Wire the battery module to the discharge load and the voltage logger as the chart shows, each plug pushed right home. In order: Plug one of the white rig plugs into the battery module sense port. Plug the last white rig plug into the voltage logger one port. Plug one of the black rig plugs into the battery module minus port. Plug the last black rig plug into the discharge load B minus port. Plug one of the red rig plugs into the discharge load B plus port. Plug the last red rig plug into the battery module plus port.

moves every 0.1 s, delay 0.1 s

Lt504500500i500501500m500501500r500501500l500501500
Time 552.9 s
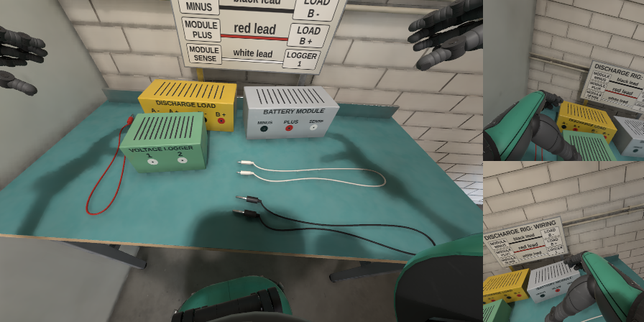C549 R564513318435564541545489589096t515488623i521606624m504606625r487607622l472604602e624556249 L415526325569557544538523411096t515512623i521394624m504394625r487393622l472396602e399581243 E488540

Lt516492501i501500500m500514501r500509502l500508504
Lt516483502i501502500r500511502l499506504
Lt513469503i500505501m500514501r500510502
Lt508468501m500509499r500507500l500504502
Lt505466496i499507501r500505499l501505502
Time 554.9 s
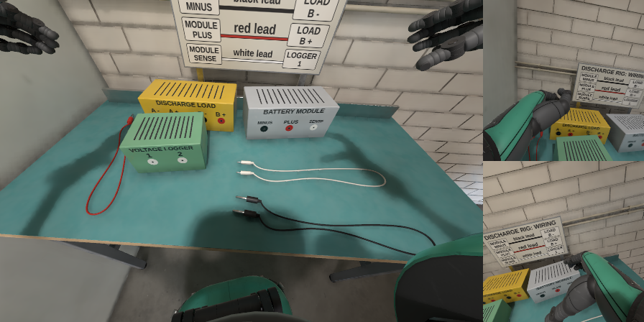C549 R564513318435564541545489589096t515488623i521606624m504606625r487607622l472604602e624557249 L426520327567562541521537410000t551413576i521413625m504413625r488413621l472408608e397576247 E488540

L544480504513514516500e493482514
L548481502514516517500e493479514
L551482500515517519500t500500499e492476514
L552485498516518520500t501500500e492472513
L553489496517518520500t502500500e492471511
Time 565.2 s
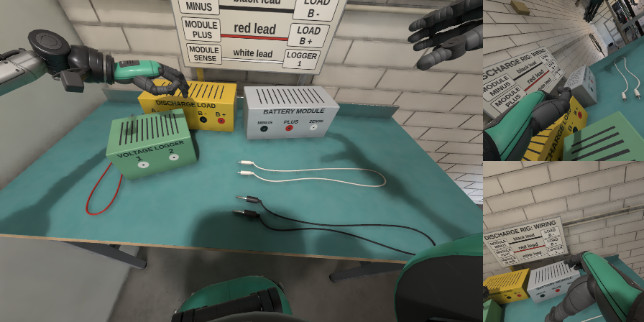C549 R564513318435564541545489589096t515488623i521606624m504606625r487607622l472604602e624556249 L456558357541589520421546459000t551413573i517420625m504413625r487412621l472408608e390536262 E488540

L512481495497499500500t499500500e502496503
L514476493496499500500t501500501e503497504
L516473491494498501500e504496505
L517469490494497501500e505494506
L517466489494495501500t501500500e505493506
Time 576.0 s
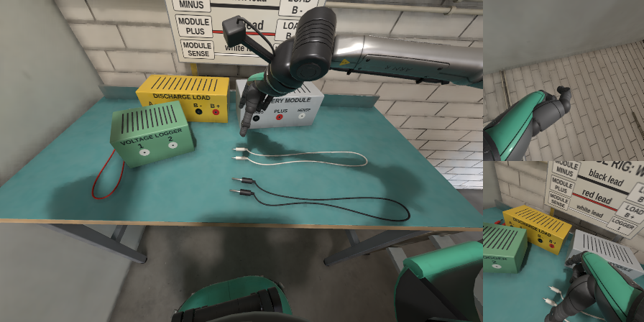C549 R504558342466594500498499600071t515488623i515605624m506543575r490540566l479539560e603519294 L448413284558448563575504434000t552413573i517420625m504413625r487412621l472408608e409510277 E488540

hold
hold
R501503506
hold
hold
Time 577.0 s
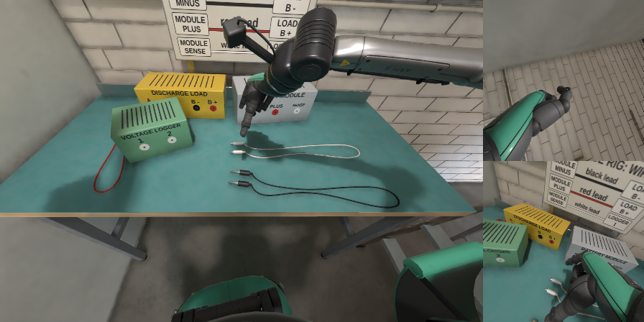C550 R504559341466594499498500600071t515488623i515605624m506543575r490540566l479539560e604518292 L448413285558449563575503434000t551413573i517420625m504413625r487412621l472408608e409509275 E488540

Lt499500499
Lt499500500
Lt501500501
hold
hold
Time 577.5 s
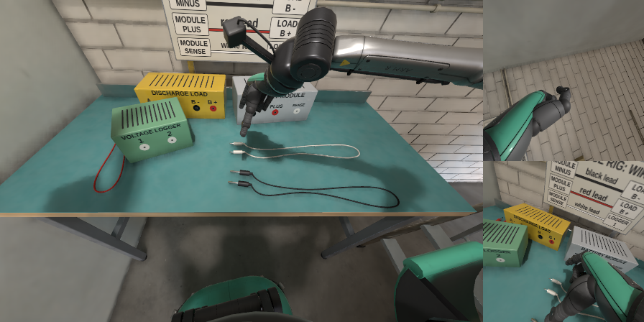C549 R504559341466594499498500600071t515488623i515605624m506543575r490540566l479539560e604518292 L448413285558449563575504434000t552412573i517420625m504413625r487412621l472408608e409509275 E488540

hold
Lt501500500
hold
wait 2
R500505500t500502501i500492502
R501511499t500507502i500487502 Lt499500500
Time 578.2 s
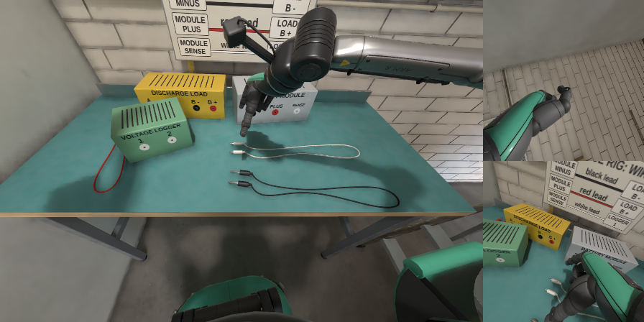C549 R504560341466594499498500600071t515488623i515604624m506543575r490540566l479539560e604519292 L448413285558449563575504434000t553413573i517420625m504413625r487412621l472408608e409509275 E488540

R502520499t500512501i500484497
R503528499t500513501i500488494
R503537499t500510500i500489487
R503541499i501489485
R501539498t500502497i501489489
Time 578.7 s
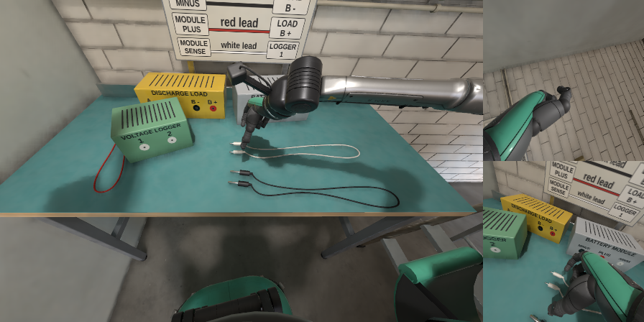C549 R506576341466594499498500600043t515504625i516580613m506543575r490540566l479539560e605525292 L448413285558449563575504434000t552413573i517420625m504413625r487412621l472408608e409509275 E488540

R499533499t500505492i501490494 Lt499500499
R497523499t501511485i501491499e497505504
R496515499t501511484i501495500
R497507500t501510488i501496500
R498504500t500509495i500498500 Lt501500501
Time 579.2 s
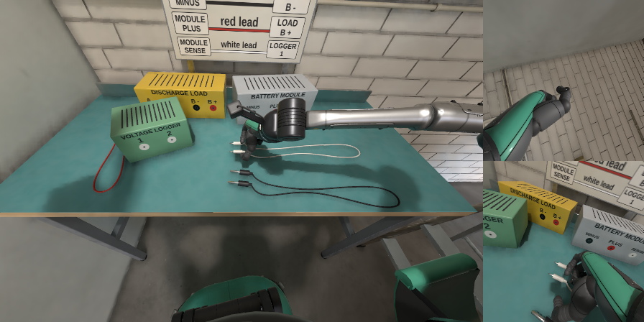C550 R504588341466594499498500600024t516516608i517569608m506543575r490540566l479539560e603528294 L448413285558449563575504434000t551412572i517420625m504413625r487412621l472408608e409509275 E488540

Rt501510498
Rt500503499i500496499m500500499r500501499l500501499
Rt500498500i500500499m500501500r500501500l500501500
Rt500502500i500501500
Rt500503499i500498499m500500499r500500499l501500500
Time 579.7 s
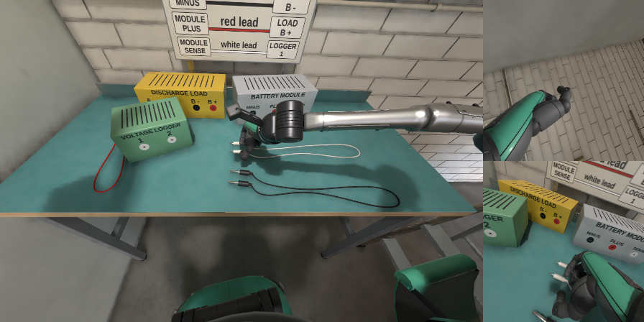C550 R504588341466594499498500600018t517522607i517567607m506544574r490541566l478539559e603529294 L448413285558449563575504434000t552412573i517420625m504413625r487412621l472408608e409509275 E488540

R500502502t500501500i500501501m500499500r500499500
R499505505500500501500t500501500i500499500
R498510508i500502501m500500501r500500501
R498513510t501502500
R499514508
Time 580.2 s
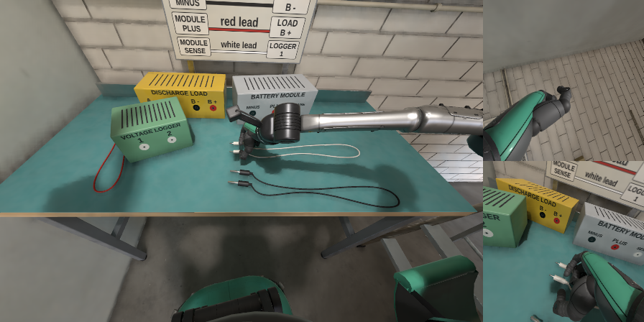C550 R504592344466594499498500600014t517526606i517567608m506543574r490540566l479539559e601530296 L448413285558449563575504434000t552412573i517420625m504413625r487412621l472408608e409509275 E488540

R499512505
R499510502
R500509500
R501508499 Lt499500500
R500507498
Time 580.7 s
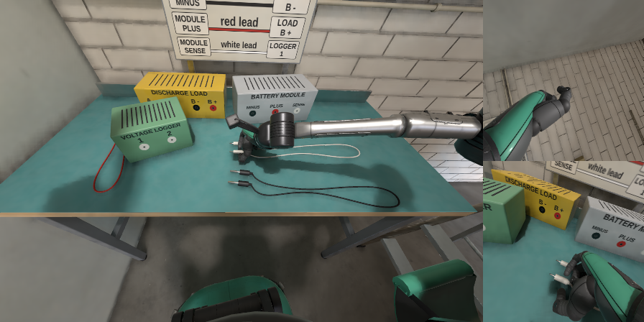C550 R503598345465594499498500600014t517526606i517568608m506543574r490540566l479539559e600533297 L448413285558449563575504434000t552412573i517420625m504413625r487412621l472408608e409509275 E488540

R500506497
R500505497 Lt499500499
R500504498
R500502499
Ri500499500 Lt501500501
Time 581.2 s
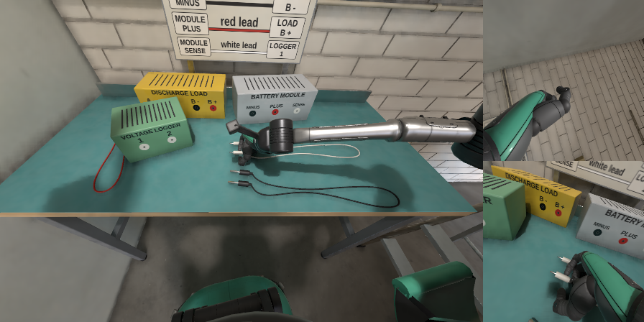C549 R503600345465594500498500600014t517526606i517568608m506543574r490540566l479539559e600534297 L448413285558449563575504434000t550412572i517420625m504413625r487412621l472408608e409509275 E488540

R500502499 Lt502500501
Ri499499500
hold
Rt500502501i500497500
R500501499t500504500i500495500
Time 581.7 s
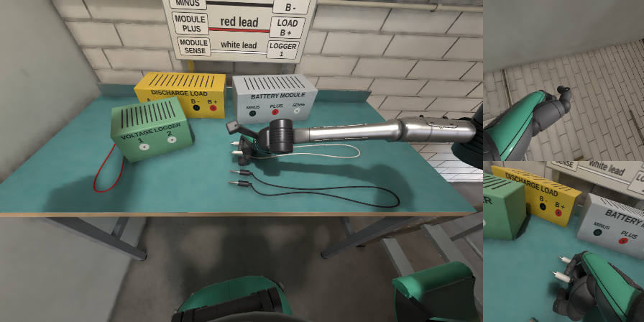C549 R503600345465594500498500600014t517527606i517568608m506543574r490540566l479539559e600534297 L448413285558449563575504434000t552412573i517420625m504413625r487412621l472408608e409509275 E488540

R500500499
Rt500504500i501495500
Ri500501500
hold
Rt500502500
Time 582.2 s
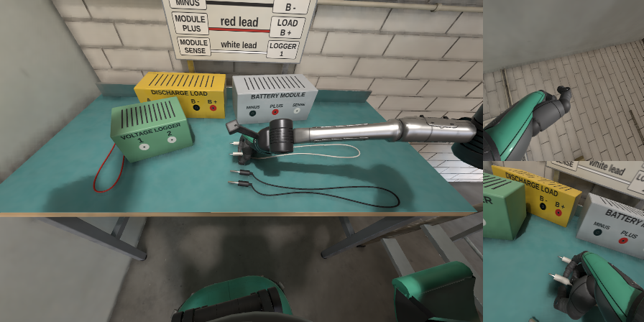C550 R503600344465594499498500600007t518531606i518564608m506543574r490540566l479539559e600534297 L448413285558449563575504434000t552412573i517420625m504413625r487412621l472408608e409509275 E488540

Rt500503500
Lt499500500
Rt500503500
R500499500
R500498500
Rt500501500 Lt499500499
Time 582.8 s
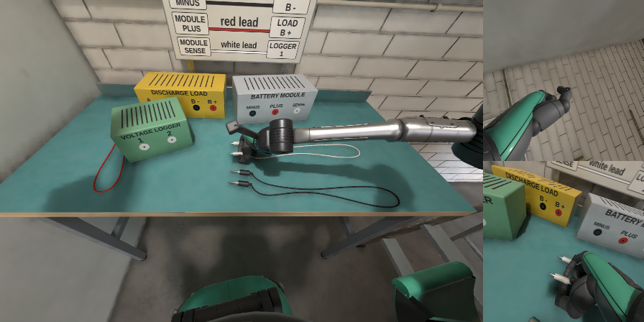C550 R503600344465594499498500600004t518535606i518565608m506543574r490540566l479539559e600534297 L448413285558449563575504434000t552413573i517420625m504413625r487412621l472408608e409509275 E488540

R500497500t500501500
R500496500t500501500
R500495500t500499499i500497499r500500499
R500492500t501506496i502491496m500500497r500500497l500500498 Lt501500501
R500487500t500501500i501495500m500501500r499500500l500500501 Lt502500501
